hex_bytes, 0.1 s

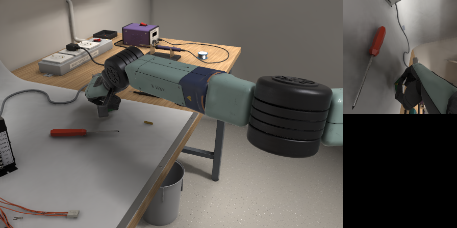R -170 423 815, 17 82 54, -93 -5 35, 0, tips 17 39 107, 19 54 108, 6 44 75, -9 41 66, -21 39 59. Camera 448, 1 48 88, 100 -2 0

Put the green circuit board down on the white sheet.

7E28077E67B682375DB897F37C38197F185780C8017F27FF800800800800800800
